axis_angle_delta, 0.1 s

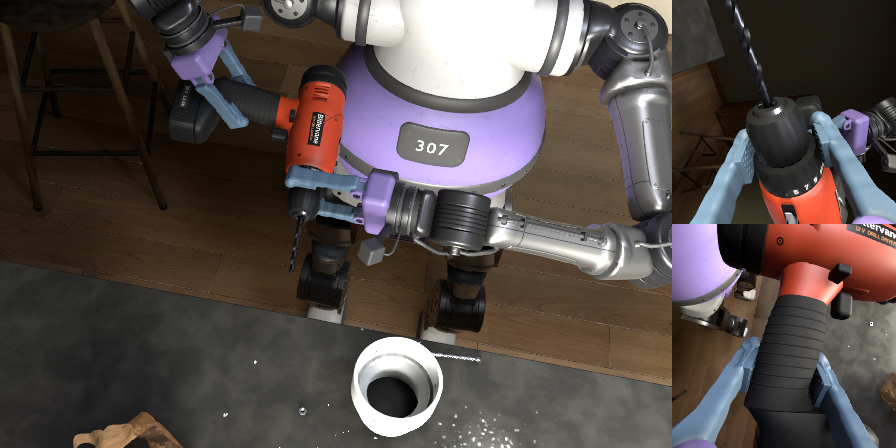R 302 -285 320, 2 48 -88, 100 -3 1, 41. L 419 -174 305, -9 -99 -11, 10 -12 99, 50. Camera 987 -73 1104, -55 -5 -83, -18 98 6

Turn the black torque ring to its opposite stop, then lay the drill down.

right position: 0.0 0.0 0.4; rotation: 0.82 -0.55 -0.15 1.5; gripper: 0.1
left position: -0.1 0.0 0.2; rotation: -1.00 -0.06 0.06 9.0; gripper: 4.0
